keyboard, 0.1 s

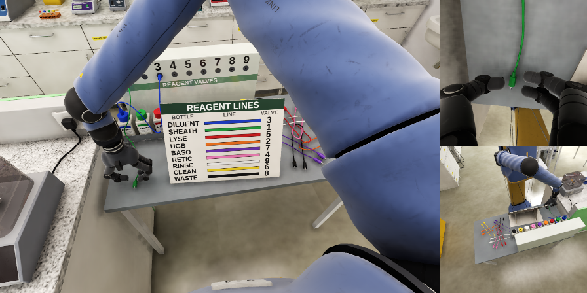R -322 675 410, 1 100 -1, 98 -1 21, 30, tips 0 -27 159, 15 26 160, -15 26 161. Base. Camera 1507, 0 77 64, 100 0 0

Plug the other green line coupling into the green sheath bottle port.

> a1 f3
